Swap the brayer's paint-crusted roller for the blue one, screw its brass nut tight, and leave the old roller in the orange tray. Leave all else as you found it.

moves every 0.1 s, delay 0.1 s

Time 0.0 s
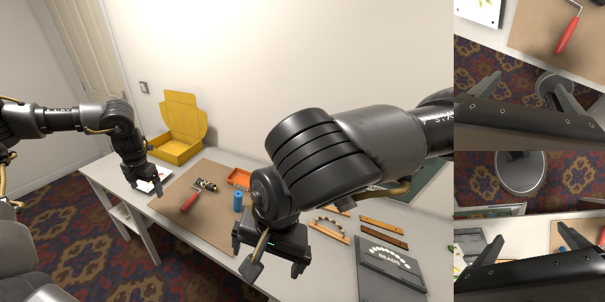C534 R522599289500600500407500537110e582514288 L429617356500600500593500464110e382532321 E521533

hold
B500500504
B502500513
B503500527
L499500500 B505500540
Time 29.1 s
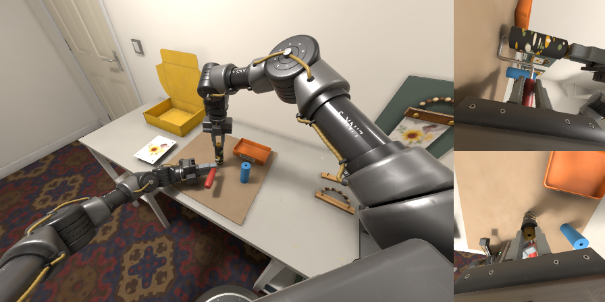C545 R495620379499600500600501500024e538530337 L493634360598500521500400500022e404605286 E484544

R500499500501440500500e500502501
R500499500501439500500e500499500
R501499500500439500500e499500500
R501499500500439500500e500500500
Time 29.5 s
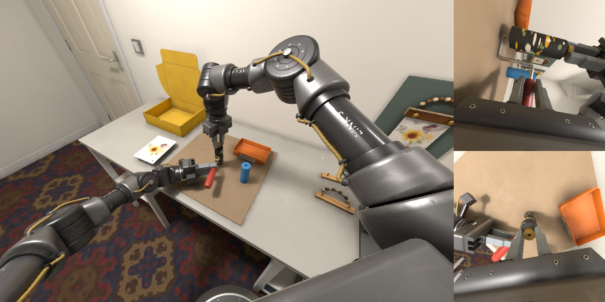C545 R495620379500600500567500574024e538531337 L493634360598500521500400500022e404605286 E484544

R500499500501440500500e500500500
R500500500501440500500e500500500 L500500499
R500499500501440500500e500499500
R500499500500442500500
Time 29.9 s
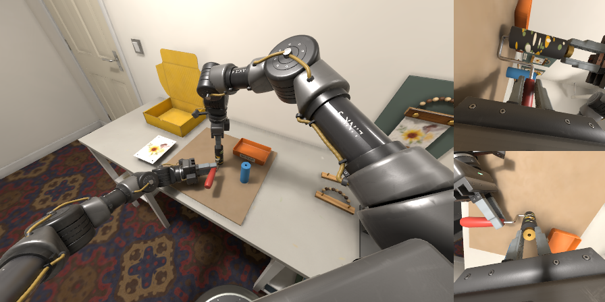C545 R495620379500600500490500599024e538531337 L493634360598500521500400500022e404605286 E484544

R500499500500450500500
R500499500501461500510
R500499500501478500500
hold
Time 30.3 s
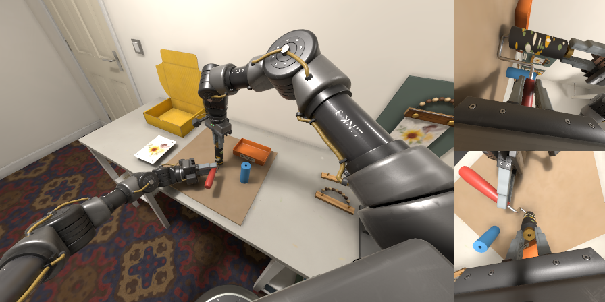C545 R495620379500600500433500574024e537528336 L493634360598500521500400500022e404605286 E484544

hold
hold
R500500499
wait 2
R500500500500519500500
R500500500500538500500
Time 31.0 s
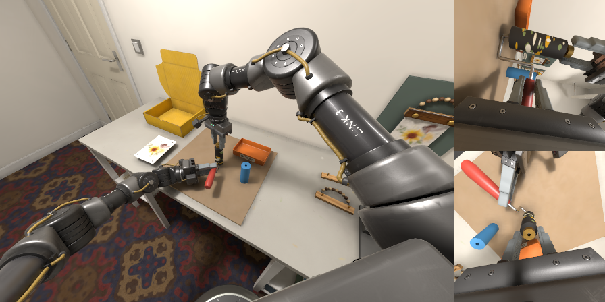C545 R495620379500600500431500572034e537528336 L493634360598500521500400500022e404605286 E484544

R500500500500552500500
R501500499500557500500
R501500500500560500500
R500500500500560500500
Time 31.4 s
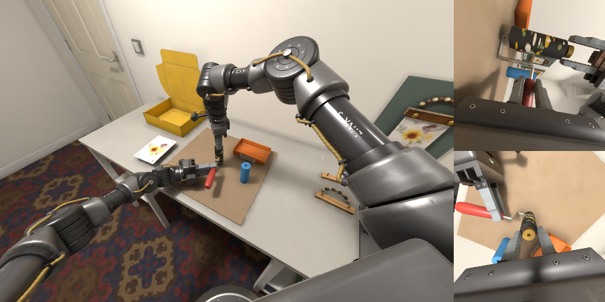C545 R495620379500600500487500599034e539532337 L493634360598500521500400500022e404605286 E484544

R500500500500559500500
R500500499500559500500e500504501
R500500500500560500500e500497499
R500499499500560500500e499496499
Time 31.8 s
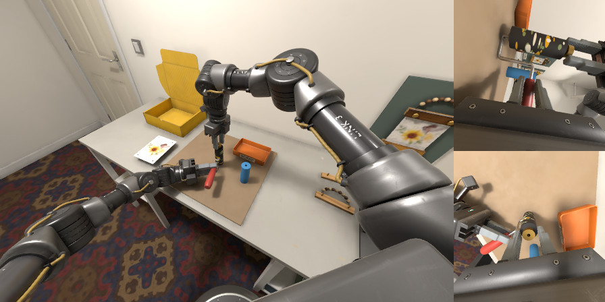C545 R495620379500600500564500577034e539536338 L493634360598500521500400500022e404605286 E484544

R500499500500560500500e501500500
R500499500500560500500e500500500
R500500500500560500500e500501500
R500500499500560500500e500500500
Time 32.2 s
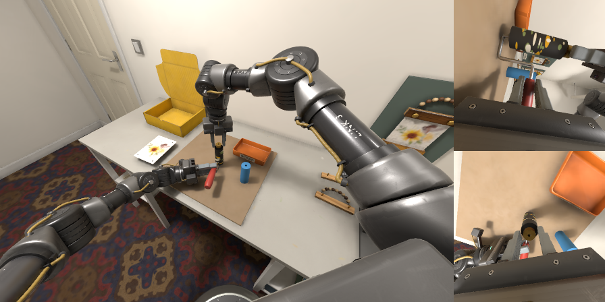C545 R495620379500600500600500504034e539535338 L493634360598500521500400500022e404605286 E484544

R500500499500560500500e500500500
R501500500500560500500e500500500
R500499500500561500500e501500500
R500500500500560500500e500498499
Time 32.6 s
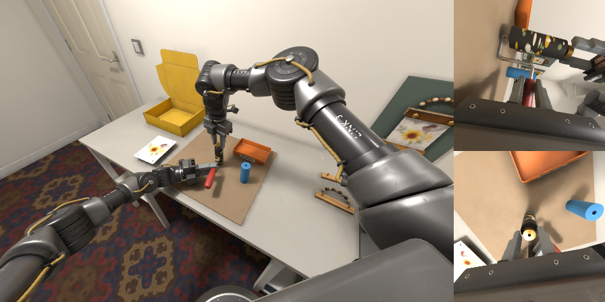C545 R495620379500600500570500428034e539535338 L493634360598500521500400500022e404605286 E484544

R500500500500559500500
R500500500500560500500e500501500
R500499500500561500500e500500500
R500499499500560500500e501499500
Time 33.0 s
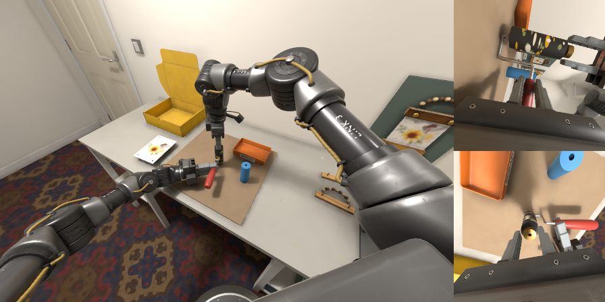C545 R495619379500600500494500400034e539536338 L493634360598500521500400500022e404605286 E484544

R500500499500560500500e501501500
R500500500500558501500e500499500
R500500500499549501500e500499500
R500499500500537500500
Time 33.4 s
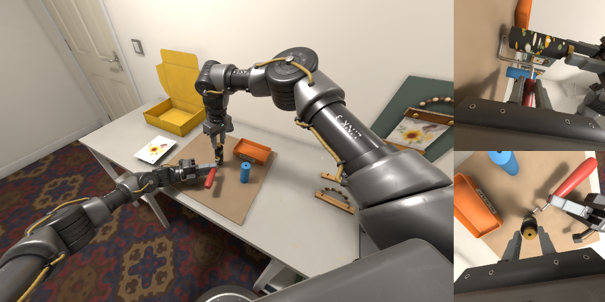C545 R495619379500600500422500437034e539535338 L493634360598500521500400500022e404605286 E484544

R500500500500521500500e500500500
R500500499500508500500
hold
R501499499500500500475
